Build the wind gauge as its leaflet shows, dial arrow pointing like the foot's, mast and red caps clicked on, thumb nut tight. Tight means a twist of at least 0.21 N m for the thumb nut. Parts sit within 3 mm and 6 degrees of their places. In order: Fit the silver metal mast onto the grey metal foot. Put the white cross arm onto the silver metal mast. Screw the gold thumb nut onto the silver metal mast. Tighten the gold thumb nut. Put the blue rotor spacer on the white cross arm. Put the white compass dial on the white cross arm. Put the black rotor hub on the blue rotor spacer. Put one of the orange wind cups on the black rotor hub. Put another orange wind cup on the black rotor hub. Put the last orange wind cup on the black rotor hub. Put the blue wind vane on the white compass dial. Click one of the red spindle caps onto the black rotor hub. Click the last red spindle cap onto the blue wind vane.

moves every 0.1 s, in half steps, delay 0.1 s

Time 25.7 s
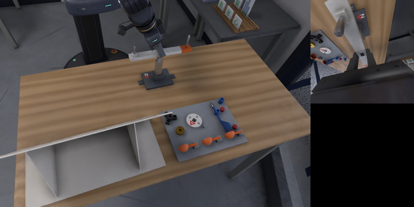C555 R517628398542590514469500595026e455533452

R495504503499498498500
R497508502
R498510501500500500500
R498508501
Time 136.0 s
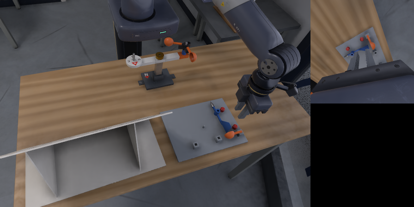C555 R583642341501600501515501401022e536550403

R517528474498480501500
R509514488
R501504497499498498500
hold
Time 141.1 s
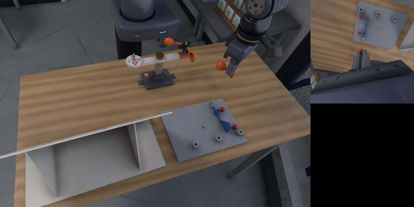C555 R569616366502600501430502429007e522519425

R477490539503538501500
R475490540502538499500
R475494540500536500500
R475496540501538502500
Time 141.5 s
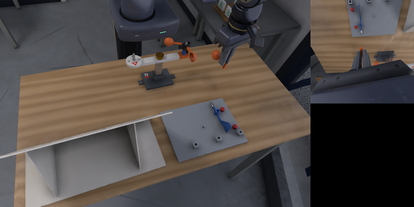C555 R564614375502600502413502451007e518514431

R477496539503538501500
R478496538502536499500
R477496539502538499500
R477498539503538501500
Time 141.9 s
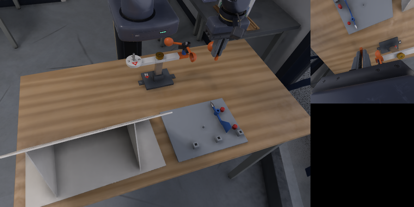C555 R559614383502600502403502478007e514510437

R477498539501538502500
R478498541501538502500
R476498542503538501500
R475500540503536501500
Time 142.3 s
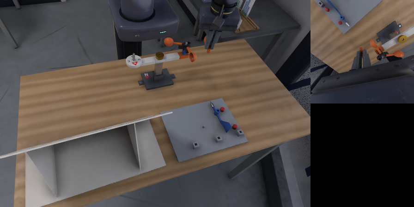C555 R554614391502600502400501507007e510506443

R476498537501538502500
R477498539501538502500
R477498539502538499500
R477500539502536499500
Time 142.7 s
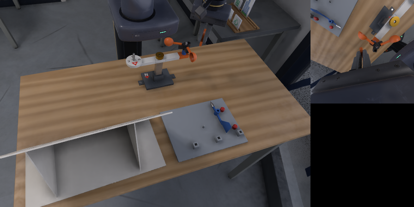C555 R549614400501600503406500534007e506504449

R477502539503536501500
R478506538501536502500
R482516529501528502500
R486526520501520502500
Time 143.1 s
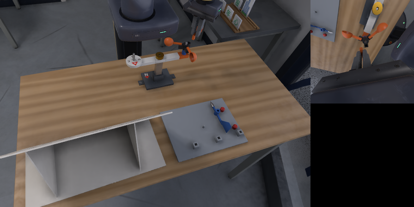C555 R544614408502600504419500559007e501502455

R492526510
R498516504
R500508500499500498500
hold
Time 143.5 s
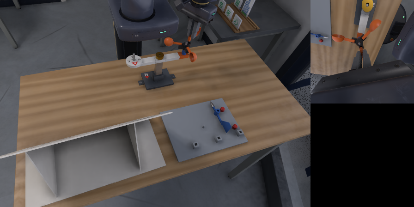C555 R543619411501600504425499566007e502502454

hold
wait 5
R497502499
R497504499503500501500
R498506501
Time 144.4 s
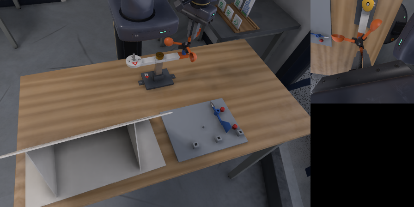C555 R543620411502600503425499566007e502502454

R500508500
R500510500
R500510500
R498510501
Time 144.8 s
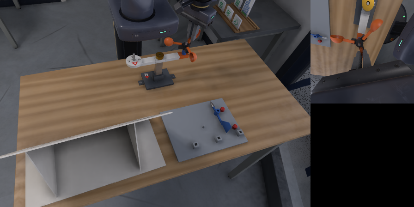C555 R543622411502600505425498566007e504503453

R498510501
R498514501
R498518501
R498510501
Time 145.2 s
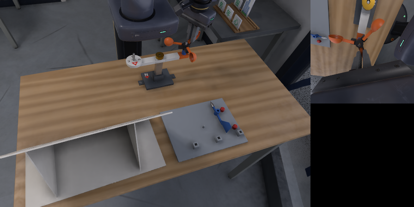C555 R543624411502600505425498566007e505503451

hold
hold
hold
R499498498500500500510
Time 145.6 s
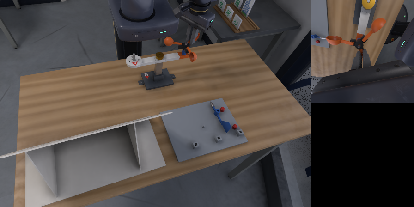C555 R543625411502600505425498566007e506504451

hold
hold
R498500501
hold
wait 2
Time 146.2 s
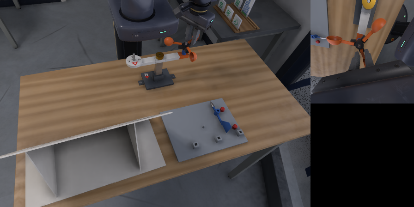C555 R543625411502600505425498566017e506504450

R498482501500500500505
R499464498500498500500
R502448492499492498500
R504444484500484496500
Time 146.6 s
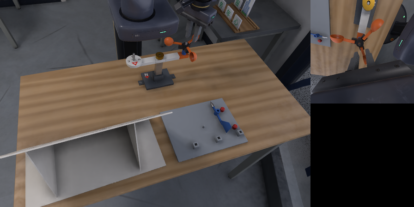C555 R543620411502600505424498565022e504503453

R511458475499474494500
R514478469498466492500
R515494466496462493500
R515498466495462491500
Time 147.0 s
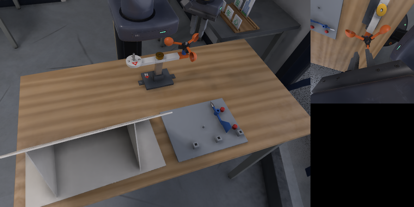C555 R546613405506600504412503548022e501502455

R517500465495462491500
R515500466495462491505
R516500468495462491500
R516500468493464492503
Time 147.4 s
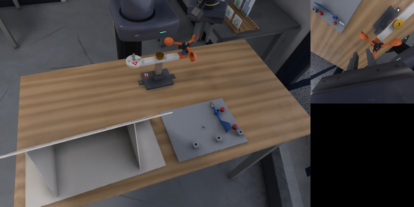C555 R549613398511599503403510520027e503503450

R515498466493464492500
R515498466493462492500
R515500466493462492500
R516500468492464493503
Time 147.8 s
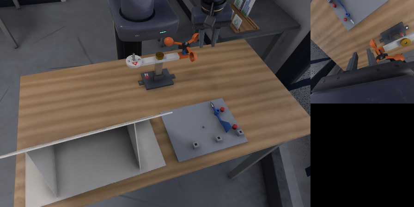C555 R553613390516599502402516492029e506505446

R516502468490464492500
R516506468490462492504
R513510467492464493500
R514512469490464494500
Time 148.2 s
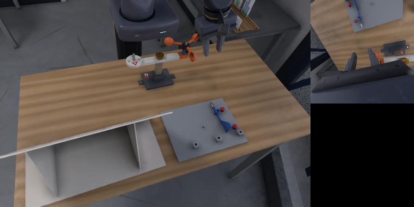C555 R557614383521598501409520464036e508507441

R515516466489464493500
R516522468489464493500
R515528466489464493500
R516532468489464493500
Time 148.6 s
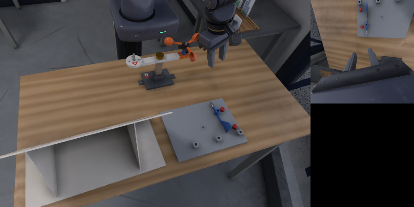C555 R561618376526597500423521439036e511510434

R516536468487464494500
R514540469487464494500
R513546467486464492500
R514550469486464492500
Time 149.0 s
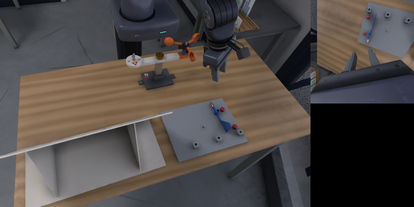C555 R565626368531595499444518419036e514515425

R516556468485466495500
R516560468485466495500
R514566469484466493500
R512566470484468493500
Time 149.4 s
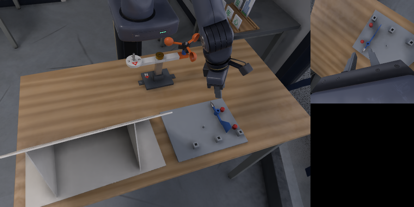C555 R568639361536593499468511406036e518524415

R509552476488474495500
R507534484492482498500
R503516494495490499500
hold
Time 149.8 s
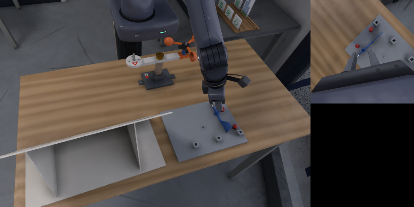C555 R571650356539592498485504401036e521533407

hold
hold
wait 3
R498498504
hold
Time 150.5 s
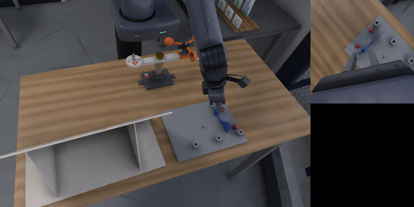C555 R571650356539592498486504401036e522533407

hold
hold
R500512500
R503528501
R504538500
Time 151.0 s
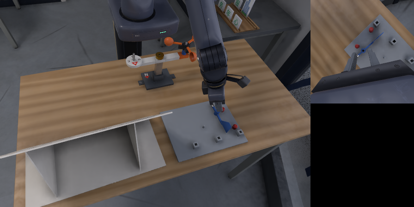C555 R571651356539592498486504401036e522534407

R504540500500500500490
R504534502
R504526502
R503512501
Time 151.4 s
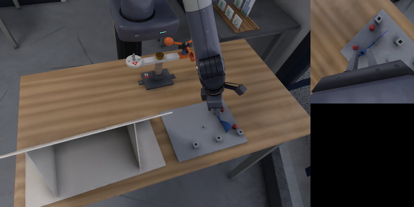C555 R572659356539592498485504401026e524539403

hold
hold
R497498502499500498474
hold
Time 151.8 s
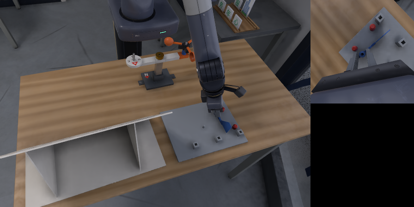C555 R573661356539592498485504401026e525540402

hold
hold
hold
hold
R498482501
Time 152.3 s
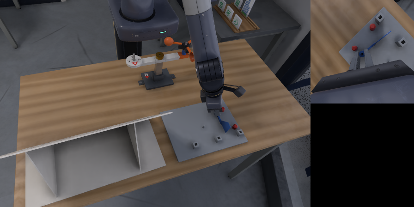C555 R572661356540592498485504401016e525540402

R497462502501502502500
R489438504502508503500
R482420508502512503500
R470414513506520506500
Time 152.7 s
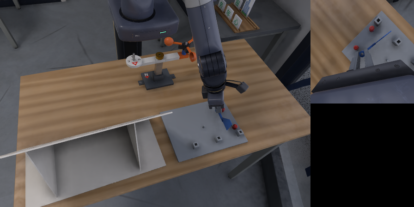C555 R572654357538592497483504402016e523535406

R459418517510528508500
R453424518508534509500
R452428521508536509500
R452438521508534509500
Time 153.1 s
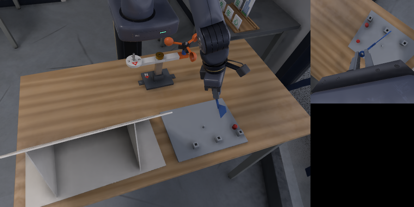C555 R564636360533594494463507407016e517522416

R451444519505536509500
R452452521505536509500
R450458522505536509500
R451466519505536509500
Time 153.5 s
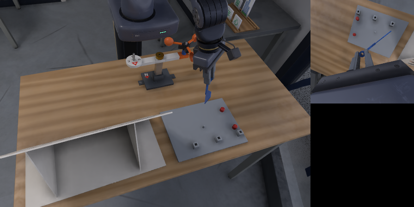C555 R554624364524597491439508421016e510513427

R451472519502536508500
R452476521502536508500
R452480521501536506500
R451482519500538507500
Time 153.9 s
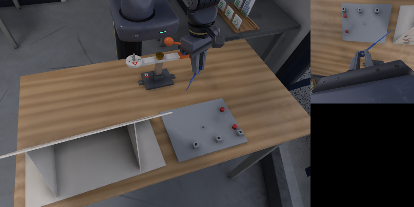C555 R543618368516598488420505440016e506508435

R449486520500538507500
R452488521499536505500
R452490521499536505500
R451492519499536505500
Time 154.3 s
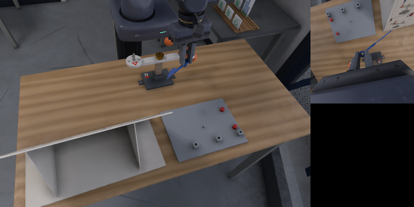C555 R533615372507598484406501465016e502505442

R451494519496538505500
R451496519496536505500
R452498521496536505500
R451498519494536506500
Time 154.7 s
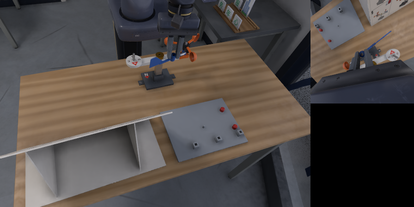C555 R522614376499598481400497492016e498503448

R451498519493536504500
R451498519492536502500
R452498521490538503500
R452498521490536503500
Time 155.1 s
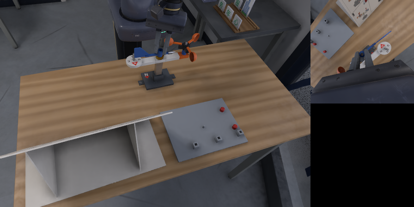C555 R512614381490597477402495519016e496502453

R451498519490536503500
R451498519490536503500
R452498521489536502500
R454502520488534503500
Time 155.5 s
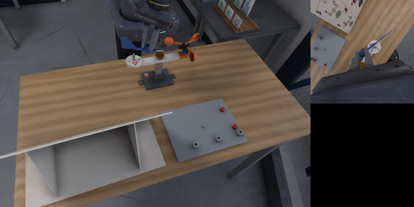C555 R502613385481595474411495545016e493501459

R455506517488532503500
R462518515489526502500
R474526511494518501500
R487524505496510500500
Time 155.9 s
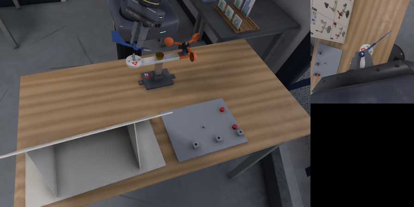C555 R492615389474592471424499565016e492501461

R497516502
R498508501500500500500
hold
hold
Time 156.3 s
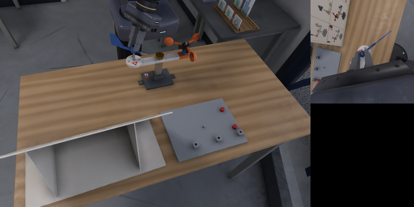C555 R491619389473592471427500568016e493501458

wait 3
R502500499
hold
hold
R497500499
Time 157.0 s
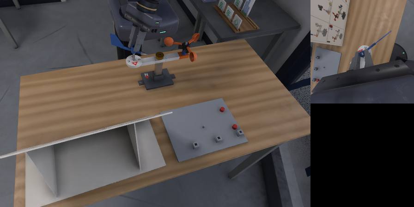C555 R491619389473592471427500568016e493501458

hold
hold
R499502503497496502500
R499506505494492501500
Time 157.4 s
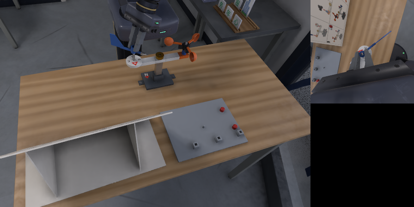C555 R491619389473591470427500568016e493501458

R500508504496492500500
R498510501
R500512500
R500510500
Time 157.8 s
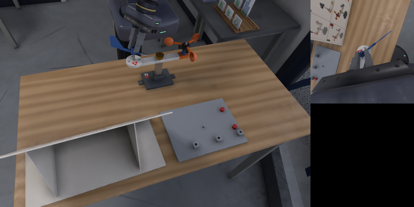C555 R491621390473591467424501565016e493501458

R500510500
R497510499
R497512499
R500512500
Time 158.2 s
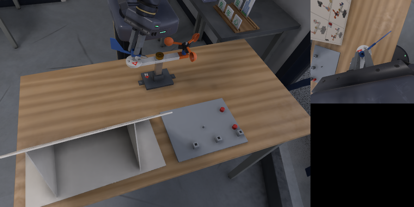C555 R491624390473591467424501565016e494501455

R500512500
R498510501
R498510501
R500510500
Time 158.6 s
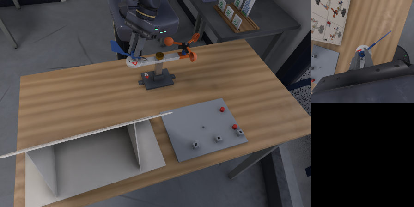C555 R491626390473591467424501565016e494502452

R500512500
R498512501
R498510501
R500508500
